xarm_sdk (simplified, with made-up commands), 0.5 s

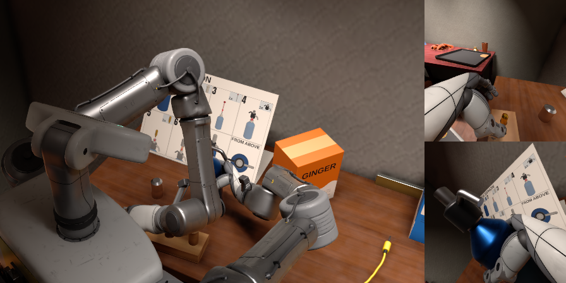R 573 270 125, -58 77 -26, 80 60 1, 72, tips 11 4 133, 25 95 135, 8 89 137, -10 96 132. L 373 256 113, 43 45 -78, 73 -69 0, 64, tips 12 -11 134, 26 -91 135, 7 -92 135, -11 -43 71. Base. Camera -215 -567 1212, 54 54 -64, 72 -69 3
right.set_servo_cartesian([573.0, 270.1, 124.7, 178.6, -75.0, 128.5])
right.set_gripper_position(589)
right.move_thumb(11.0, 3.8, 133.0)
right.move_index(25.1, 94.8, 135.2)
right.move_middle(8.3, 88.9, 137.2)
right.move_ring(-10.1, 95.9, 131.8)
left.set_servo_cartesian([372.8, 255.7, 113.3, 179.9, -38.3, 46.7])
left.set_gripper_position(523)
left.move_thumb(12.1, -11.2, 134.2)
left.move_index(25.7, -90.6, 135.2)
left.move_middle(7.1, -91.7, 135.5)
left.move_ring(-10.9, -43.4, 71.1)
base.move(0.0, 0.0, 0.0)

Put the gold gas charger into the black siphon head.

right.set_servo_cartesian([573.0, 269.9, 126.1, 178.5, -74.6, 128.6])
right.set_gripper_position(466)
right.move_thumb(1.1, 31.0, 130.9)
right.move_index(24.0, 73.9, 135.8)
right.move_middle(7.2, 67.8, 131.4)
right.move_ring(-9.6, 90.0, 131.8)
left.set_servo_cartesian([381.4, 264.9, 88.6, 180.2, -37.8, 46.0])
left.set_gripper_position(388)
left.move_thumb(13.7, -18.8, 133.8)
left.move_index(25.6, -80.6, 135.2)
left.move_middle(7.1, -82.1, 135.5)
left.move_ring(-10.9, -43.6, 70.7)
